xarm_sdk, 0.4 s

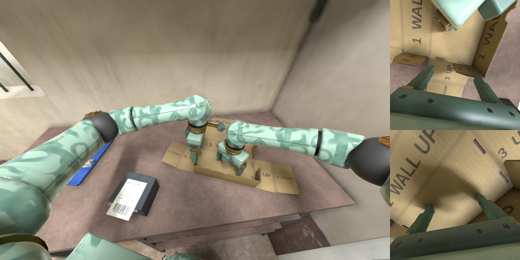R 487 -38 865, 0 -1 -100, -55 -83 1, 99. L 481 105 936, -3 -1 -100, -100 1 3, 91. Base. Head 15 43. Camera 144 21 1377, 71 20 -68, 27 -96 0
right.set_servo_cartesian([486.9, -37.6, 865.1, 179.5, -0.5, -33.6])
right.set_gripper_position(768)
left.set_servo_cartesian([480.8, 104.5, 936.0, 178.5, -0.7, -90.4])
left.set_gripper_position(700)
base.move(0.0, 0.0, 0.0)
head.move(15.5, 43.1)

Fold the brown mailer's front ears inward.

right.set_servo_cartesian([484.7, -39.3, 853.2, 176.7, -0.2, -33.3])
right.set_gripper_position(771)
left.set_servo_cartesian([495.5, 105.8, 925.5, 179.6, -0.7, -90.2])
left.set_gripper_position(697)
